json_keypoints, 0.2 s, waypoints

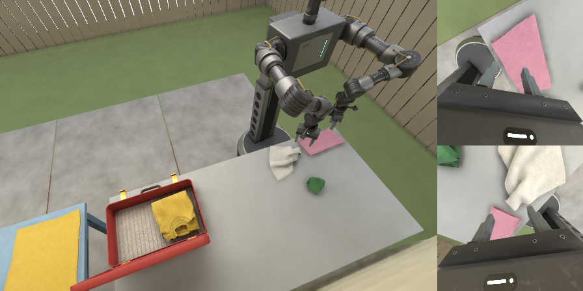R 423 -176 133, 3 1 -100, -80 -60 -3, 70. L 389 84 104, 7 -2 -100, 71 -70 7, 50. Base. Camera 855 -908 1146, -52 24 -82, 46 89 -3
{"right": {"points": [419.8, -176.6, 252.8, 459.3, -148.7, 134.2, 387.6, -202.8, 131.6]}, "left": {"points": [379.7, 86.2, 223.8, 413.4, 59.6, 106.4, 363.7, 108.2, 101.9]}, "base": [0.0, 0.0, 0.000]}

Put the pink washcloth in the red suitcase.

{"right": {"points": [447.6, -187.9, 256.7, 480.5, -153.7, 136.7, 414.6, -222.0, 136.7]}, "left": {"points": [390.1, 73.6, 226.9, 417.3, 45.4, 108.2, 375.2, 101.0, 105.8]}, "base": [0.0, 0.0, 0.001]}
